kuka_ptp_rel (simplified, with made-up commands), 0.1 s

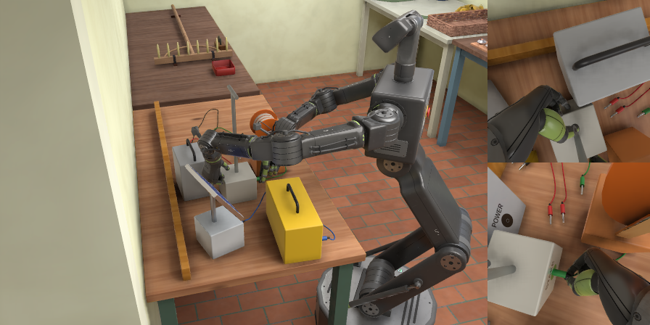R joints 66 -4 -83 79 49 -79 154, 463 189 869, 4 73 -68, 43 -63 -65, 0, tips 8 51 120, 17 54 124, 7 45 62, -10 43 56, -22 42 51. L joints 90 46 -104 60 116 -68 68, 578 278 926, -23 -76 -60, -48 -45 75, 20, tips 16 -25 125, 15 -75 126, 6 -44 74, -10 -40 66, -21 -39 60. Torso joints 426. Base. Camera -119 1584 1891, 36 -77 -53, -91 -40 -3

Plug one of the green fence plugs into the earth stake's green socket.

R: PTP_REL {A1 0.01, A2 -0.07, A3 0.02, A4 -0.22, A5 0.01, A6 0.09, A7 -0.13}
L: PTP_REL {A1 0.00, A2 0.12, A3 -0.02, A4 0.23, A5 -0.05, A6 0.08, A7 0.09}
L: GRIP(4.7)
L: SET_index({index_x 0.0, index_y 1.2, index_z -0.1})
